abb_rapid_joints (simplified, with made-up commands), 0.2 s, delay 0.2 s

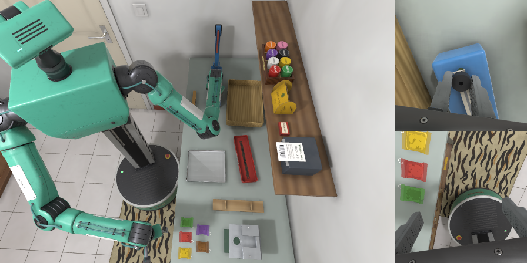R joints 50 3 -66 75 46 -96 61, 570 74 195, 0 0 -100, 0 -100 0, 110. L joints 29 31 143 97 -40 -89 156, -110 656 94, 0 0 -100, -77 -64 0, 24. Torso joints 866. Base. Camera 678 285 1229, -45 13 -88, 35 94 -4
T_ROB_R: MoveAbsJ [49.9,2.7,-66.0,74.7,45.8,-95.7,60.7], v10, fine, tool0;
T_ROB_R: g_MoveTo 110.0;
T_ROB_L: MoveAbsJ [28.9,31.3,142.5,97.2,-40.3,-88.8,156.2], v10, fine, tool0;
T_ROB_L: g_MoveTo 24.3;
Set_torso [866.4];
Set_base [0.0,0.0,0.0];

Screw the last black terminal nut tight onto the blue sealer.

T_ROB_R: MoveAbsJ [49.8,2.7,-66.0,74.8,45.8,-95.7,60.7], v10, fine, tool0;
T_ROB_L: MoveAbsJ [22.6,24.8,137.4,97.3,-32.7,-94.6,129.2], v150, fine, tool0;
T_ROB_L: g_MoveTo 0.1;
Set_base [0.0,0.1,0.0];
